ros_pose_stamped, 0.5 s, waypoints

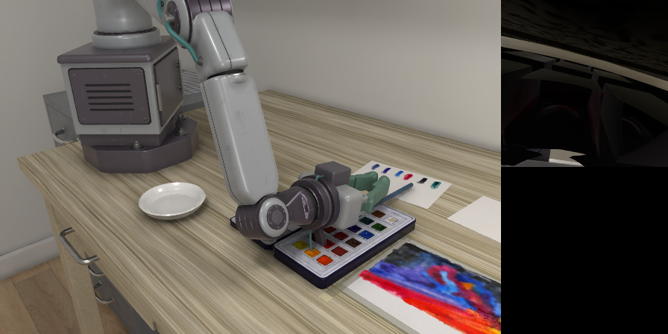R 425 -240 800, 72 68 -16, -69 73 1, 3. Camera 295 -799 1098, -8 90 -43, 100 8 -3
pose: {position: {x: 0.4246, y: -0.2404, z: 0.8002}, orientation: {x: -0.278, y: 0.709, z: 0.242, w: 0.601}}
gripper: {position: 0.0035}

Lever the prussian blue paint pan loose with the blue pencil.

pose: {position: {x: 0.4236, y: -0.2313, z: 0.8164}, orientation: {x: -0.323, y: 0.707, z: 0.235, w: 0.583}}
gripper: {position: 0.0265}
